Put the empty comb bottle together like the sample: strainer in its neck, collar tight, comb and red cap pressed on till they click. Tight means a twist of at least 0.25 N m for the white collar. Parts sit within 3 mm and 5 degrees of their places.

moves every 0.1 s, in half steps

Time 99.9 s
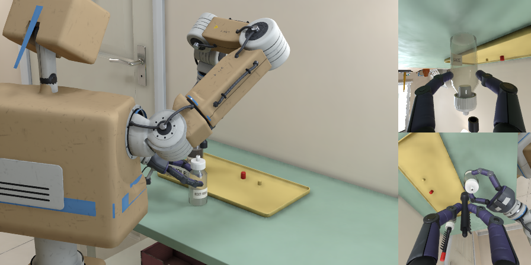C520 R504655676493598520409502459007t500488646i500512646e538582616 L501690673588547503497500600043t500530646i500470645e386648688

R474494485
R486498491
R491498496498500502500
R493498497
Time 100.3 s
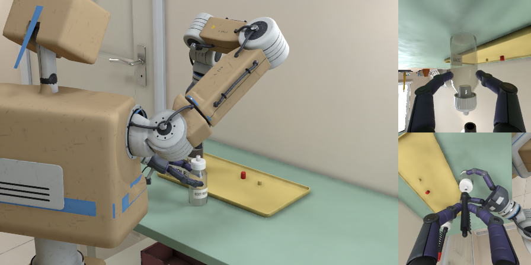C520 R502655675491598519409500459007t500488646i500512646e537581616 L501690673588547503497500600043t500530646i500470645e386648688

hold
hold
hold
R498508490t500521489i500469483
R498520484t500525486i500465478
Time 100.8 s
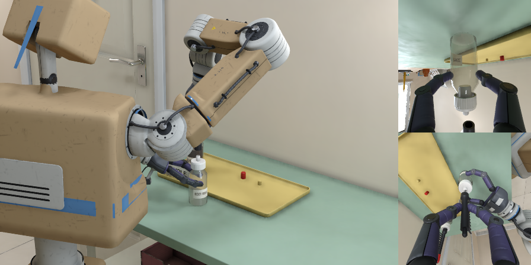C520 R502656675491598519409500459007t500488646i500512646e538582616 L501690674588547503497500600043t500530646i500470645e386648688

R499522488i500464478
R499520494t500525486
R497518497
R497516497
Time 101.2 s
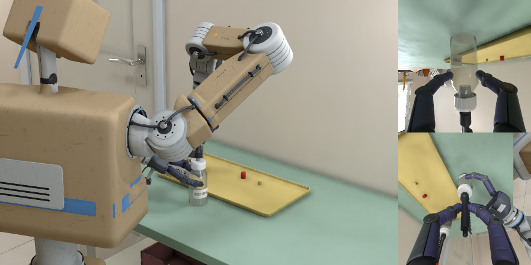C520 R502661673491598519409500459006t500489645i500512646e539584616 L501690674588547503497500600043t500530646i500470645e386648688

R498514498
R498512498
R498512498
R498510498
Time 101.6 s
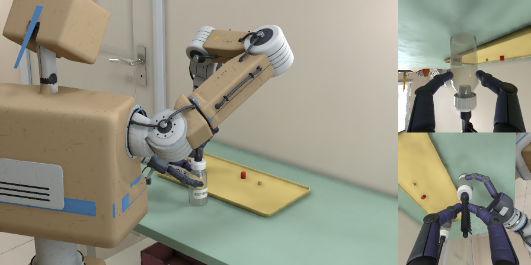C520 R502664673491598519409500459006t500489645i500512646e540586617 L501690673588547503497500600043t500530646i500470645e386648688

R497512497
R499516496
hold
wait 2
R499506496 Lt500471489i500538486
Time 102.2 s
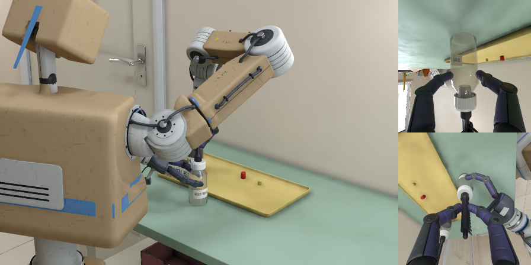C520 R502664673491598520409500459006t500489645i500512646e541586617 L501690673588547503497500600043t500530646i500470645e386648688

R499500496
R497496497
R497490497
hold
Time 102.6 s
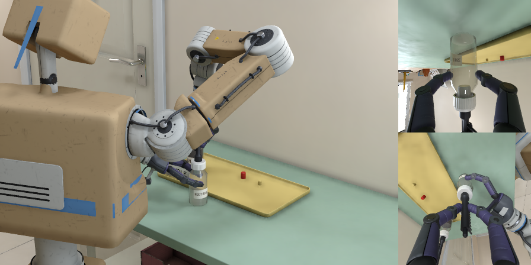C520 R502664673491598519409500459006t500489645i500512646e540586617 L501690674588547503497500600043t500529645i500469646e386648688

hold
hold
R496496499t500513494i500480491 Li500540484
R498500498t500501500i500499500
R498502498t500498500i500502500
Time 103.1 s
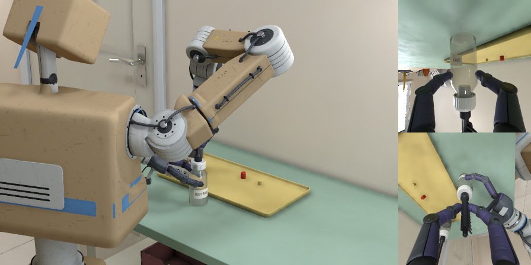C520 R502663673491598519409500458009t500488646i500513647e540586617 L501690674588547503497500600043t500529645i500469646e386648688

R498498498t500496500i500504500
R498482498t500491500i500509500
R498464498t500490500i500509500
R497454497t500494500i500506500e487476489
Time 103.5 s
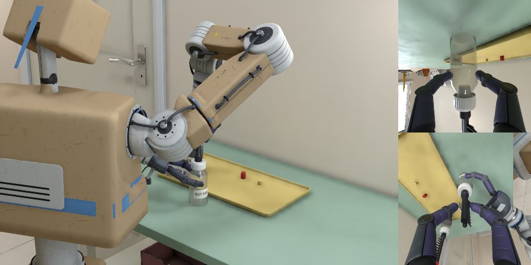C520 R502659673491598519409500458026t500478646i500521647e540584616 L501690674588547503497500600043t500529645i500469646e386648688

R497450497i500502500
R498444498
R497442505
R498454535500502498500
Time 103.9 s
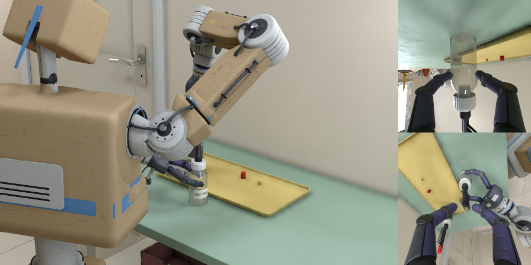C520 R502648674491598519409500459028t500477646i500522647e537579613 L501690673588547503497500600043t500529645i500469646e386648688

R501474569500506498500
R511510592500508500500
R524542597500510500500
R538572588502512500500
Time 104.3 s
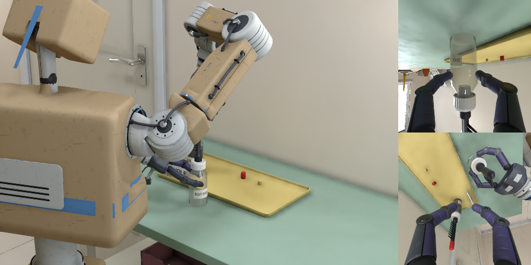C520 R506652693492598518407499464028t500477646i500522647e529580626 L501690674588547503497500600043t500529645i500469646e386648688

R543586572504514499500e493548557
R549594561504512499500
R555598551504512499500
R561600543504512499500e514578542
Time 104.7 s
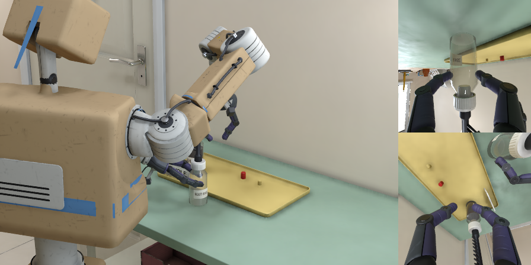C520 R517673706494598519404499473028t500477646i500522647e528591637 L501690674588547503497500600043t500529645i500469646e386648688

R566600536502510498500e511582539
R569592525502508498500e511580530
R566578518503506497500
R554556510
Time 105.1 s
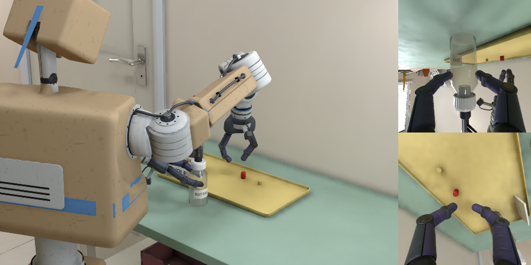C520 R531691712495598520403500477028t500477646i500522647e531606643 L501690674588547503497500600043t500529645i500469646e386648688

R534532505502502500500
R518516500
R508508498e499520506
Re497520507
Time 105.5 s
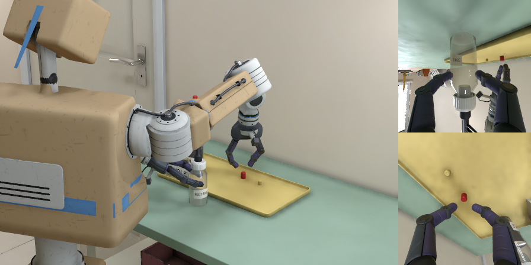C520 R535694712495598520402500478028t500477646i500522647e531611644 L501690674588547503497500600043t500529645i500469646e386648688

hold
R499498496
hold
hold
hold
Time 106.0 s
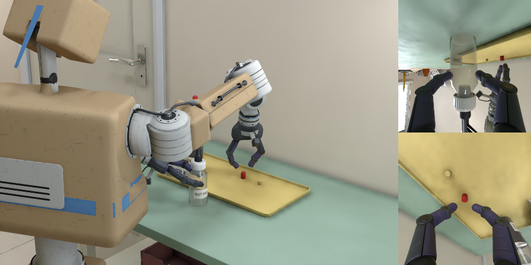C520 R536695712495598520402500478028t500477646i500522647e531612644 L501690674588547503497500600043t500529645i500469646e386648688

R495510497
R495522497
R497526497
R497522497
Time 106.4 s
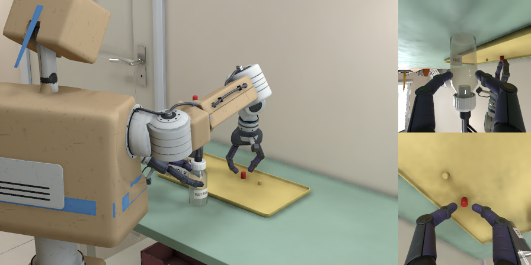C520 R536700712495598520402500478028t500477646i500522647e531614645 L501690674588547503497500600043t500529645i500469646e386648688

R498516498
R498510498
R497504497
hold
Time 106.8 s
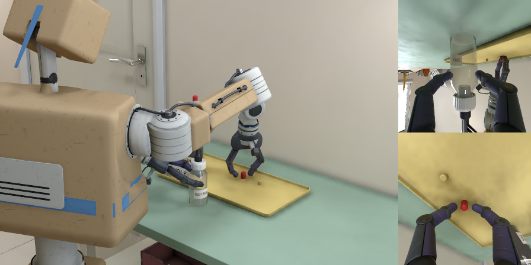C520 R535702712495598520402500478028t500477646i500522647e531616645 L501690674588547503497500600043t500529645i500469646e386648688

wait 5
R499496496
hold
hold
hold
Rt500505500i500495500
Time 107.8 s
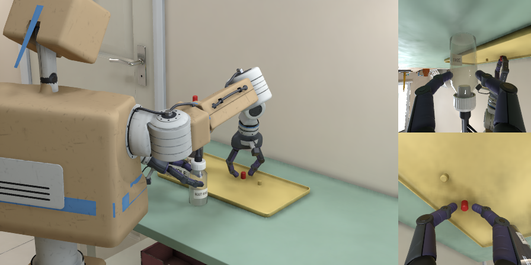C520 R536702712495598520402500478028t500478646i500522647e532616645 L501690674588547503497500600043t500529645i500469646e386648688

R499496496
Rt500505500i500495500
Rt500505500i500495500
Rt500504500i500495500
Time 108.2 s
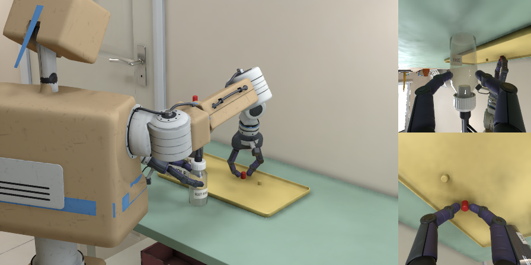C520 R536702712495598520402500478015t500484646i500516647e532616645 L501690674588547503497500600043t500529645i500469646e386648688

R497494497t500504500i500495500
R497474497t500502500i500498500
R495450495500502498500t500504498i500494497
R490426490500504500500t500507497i500488495
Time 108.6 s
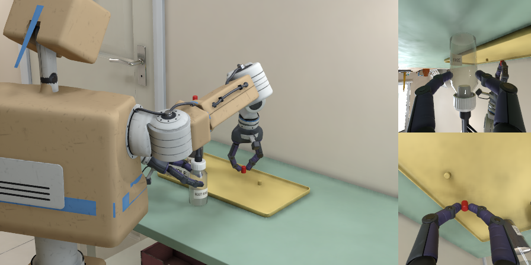C520 R536695712496598520402501479011t500486646i500514647e532613644 L501690674588547503497500600043t500529645i500469646e386648688

R484406483500504500500t500510495i500484492
R473392471500506500500
R464390459498508500500t500510496i500485494e503434469
R454392449498510500500e500430463
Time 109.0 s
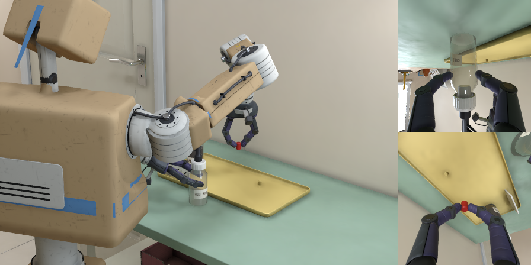C520 R530674706497598521401501484009t500487645i500513646e534600638 L501690674588547503497500600043t500529645i500469646e386648688

R446400445498510500500e495430460
R438404436498510500500e491426453
R437412430498510500500e485426450
R432418425498510500500e482432449
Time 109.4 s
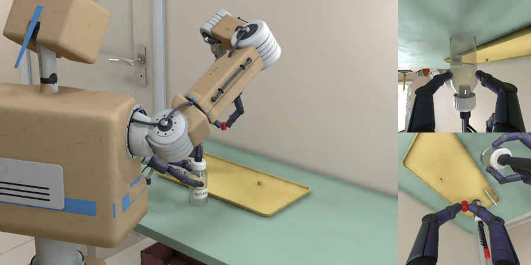C520 R518654693499597522400501492009t500487645i500513646e534585626 L501690673588547503497500600043t500529645i500469646e386648688

R431426423496510501500e479440452
R432434425496510501500e480450455
R438446434496508501500e476456458
R452462451e481468470
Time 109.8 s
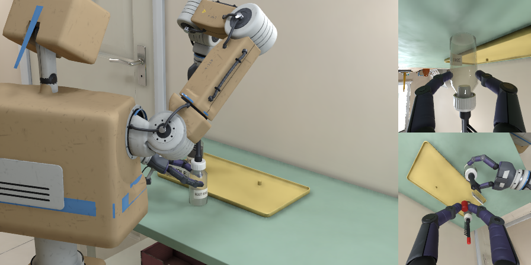C520 R505642679501598522400501498009t500487645i500513646e530573615 L501690673588547503497500600043t500529645i500469646e386648688

R468478466498502502500e490484484
R481488482498502502500
R489496488
R492498494498500500500
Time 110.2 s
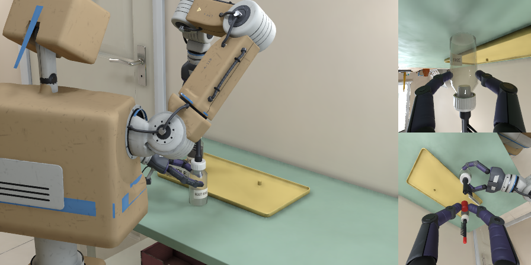C520 R502640675500598521400500499009t500487645i500513646e528571612 L501690674588547503497500600043t500529645i500469646e386648688

hold
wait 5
R496498499
hold
hold
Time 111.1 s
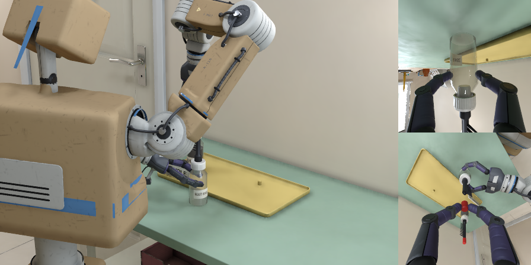C520 R502640675500598521400500499009t500487645i500513646e528571612 L501690674588547503497500600043t500529645i500469646e386648688

hold
R496508491t500515494i500478490
R496520482t500517492i500475487
R496522484
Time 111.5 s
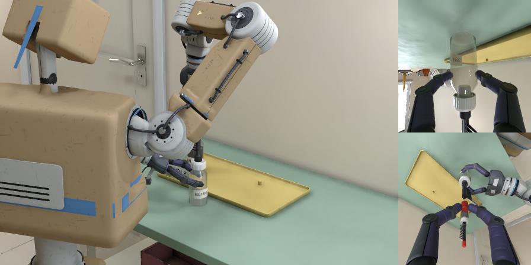C520 R501643673500598521400500499009t500487645i500513646e530572612 L501690674588547503497500600043t500529645i500469646e386648688

R496518493i500475487
R497518497
R498518498
R498514498
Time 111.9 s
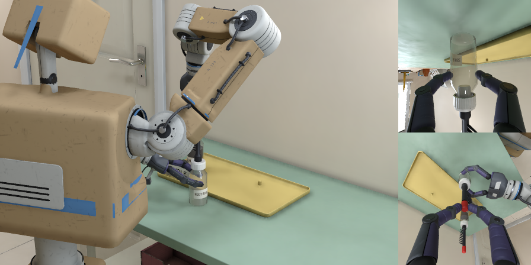C520 R501647673500598521400500499008t500488645i500513646e532574613 L501690674588547503497500600043t500529645i500469646e386648688

R498512498
R498510498
R498512498
R498510498
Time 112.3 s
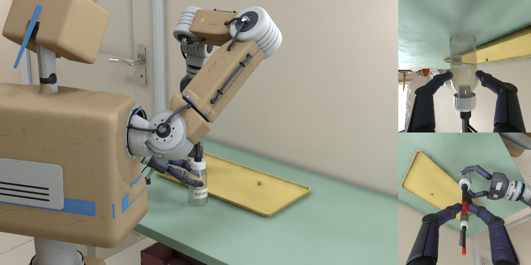C520 R501649673500598521400500499008t500488645i500512645e532575613 L501690674588547503497500600043t500529645i500469646e386648688

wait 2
R498502498
R498496498
R496490499
R496488499
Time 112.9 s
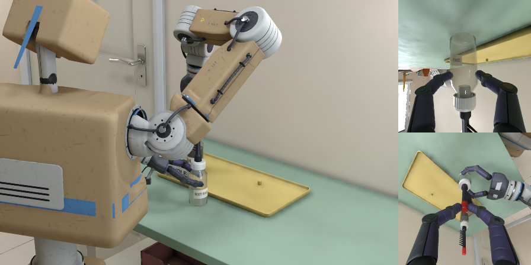C520 R501648673500598521400500499008t500487645i500512645e532575613 L501690674588547503497500600043t500529645i500469646e386648688

R496488499
hold
hold
hold
R498496498t500509496i500487495 Lt500486496i500522494
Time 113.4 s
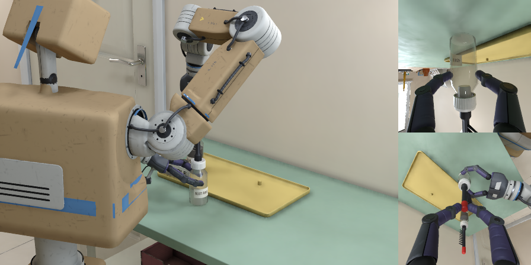C520 R501648673500598520400500499008t500487645i500512646e532574613 L501689673588547503497500600043t500529645i500469646e386648688

R498500498t500500499i500499500 Lt500501500i500501500
R497500497t500498500i500502500 Lt500502500i500498500
R497494497t500496500i500504500 Lt500503500i500496500
R497474495t500490500i500511500 Lt500510500i500490500
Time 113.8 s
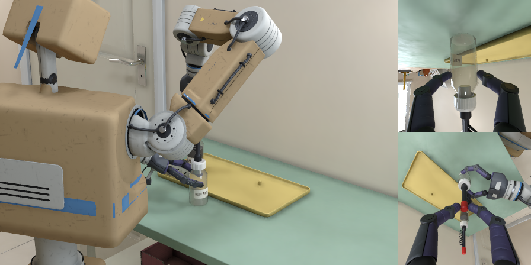C520 R501648673500598521400500499014t500484645i500515646e532575613 L501690673588547503497500600049t500532646i500467646e386648688

R497454488t500487500i500514500 L494496499t500518500i500483500
R497450470i500511500e493480469 L475494498t500514500i500488500
R495456450e500484457 L452494497t500506500i500494500
R494470438e510494453 L437492496
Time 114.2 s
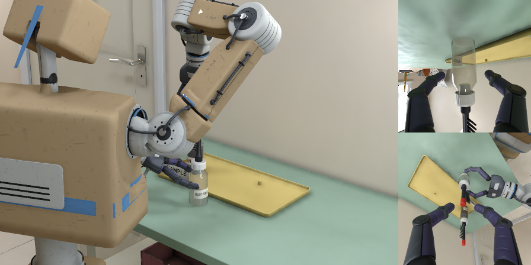C520 R501639667500598521400500499039t500471645i500527646e531571606 L496689673588547503497500600078t500548646i500453646e381648690

R495482433 L434490497
R497490441 L434484497
R498492453 L438480498
R496494472 L446478498
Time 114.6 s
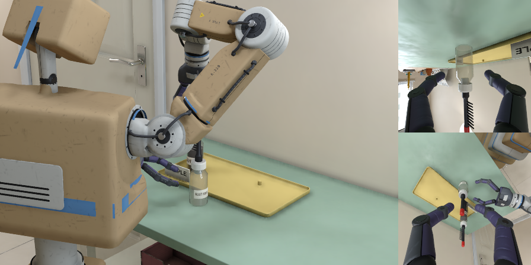C520 R501636655500598521400500499040t500471645i500528646e535572597 L483687673588547503497500600078t500548646i500453646e369648695

L458478497
L477486497
L492494500
hold
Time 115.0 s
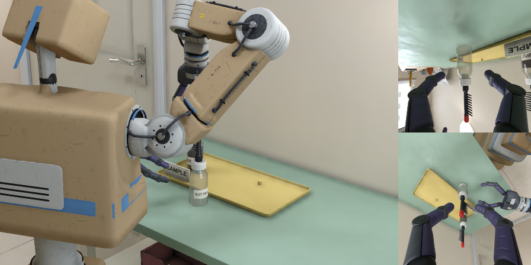C520 R500636654500598521400500499040t500471645i500528646e535572596 L478684673588547503497500600078t500548646i500453646e365646697

hold
hold
R498498498
hold
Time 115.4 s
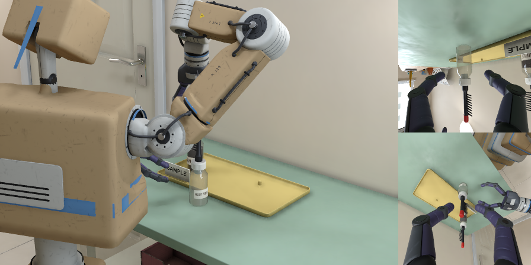C520 R500636654500598521400500499040t500471645i500528646e535572597 L478684673588547503497500600078t500548646i500453646e365646697

hold
hold
hold
hold
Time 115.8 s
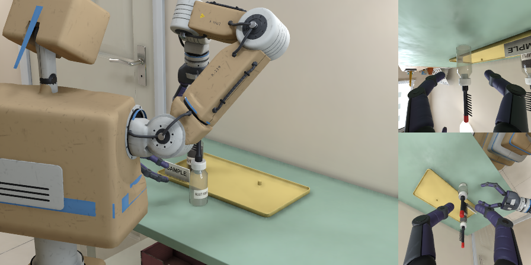C520 R500636654500598521400500499040t500471645i500528646e535572597 L478684673588547503497500600078t500548646i500453646e365646697

done
